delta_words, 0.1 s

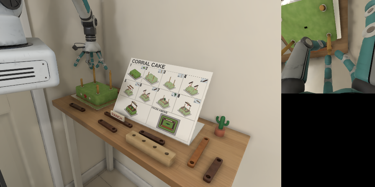R -284 254 1015, 1 100 0, 27 0 96, 31, tips 0 -22 147, 103 -33 137, 15 20 146, -13 18 146, -102 -33 139. Base. Camera 1257, 1 39 92, 100 -3 0

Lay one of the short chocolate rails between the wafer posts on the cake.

R left 2 up 18 near 6 cw 1 open 18t500491500i508497494m506508500r494508500l489496491 B500500500
